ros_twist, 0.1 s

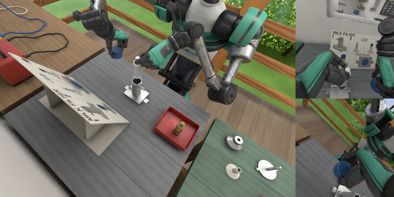R 445 -231 1036, 0 1 -100, -99 -14 0, 47, tips 15 14 125, 24 77 125, 6 76 125, -10 43 56, -22 42 51. L 478 -77 1098, 13 -71 -69, -98 -19 0, 3, tips 15 -33 124, 16 -57 125, 7 -45 63, -10 -43 56, -22 -42 51. Base. Camera 825 174 1480, -49 -26 -83, -58 81 9

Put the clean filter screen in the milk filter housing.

right_twist: {linear: {x: 0.000, y: 0.000, z: 0.000}, angular: {x: 0.00, y: 0.00, z: 0.00}}
right_gripper: {position: 0.032}
right_thumb: {thumb_x: 0.000, thumb_y: 0.000, thumb_z: 0.000}
right_index: {index_x: 0.000, index_y: 0.000, index_z: 0.000}
right_middle: {middle_x: 0.000, middle_y: 0.000, middle_z: 0.000}
right_ring: {ring_x: 0.000, ring_y: 0.000, ring_z: 0.000}
right_little: {little_x: 0.000, little_y: 0.000, little_z: 0.000}
left_twist: {linear: {x: 0.001, y: -0.003, z: -0.025}, angular: {x: 0.00, y: 0.00, z: 0.00}}
left_gripper: {position: 0.000}
left_thumb: {thumb_x: 0.000, thumb_y: 0.000, thumb_z: 0.000}
left_index: {index_x: 0.000, index_y: 0.000, index_z: 0.000}
left_middle: {middle_x: 0.000, middle_y: 0.000, middle_z: 0.000}
left_ring: {ring_x: 0.000, ring_y: 0.000, ring_z: 0.000}
left_little: {little_x: 0.000, little_y: 0.000, little_z: 0.000}
cmd_vel: {linear: {x: 0.000, y: 0.000}, angular: {z: 0.00}}
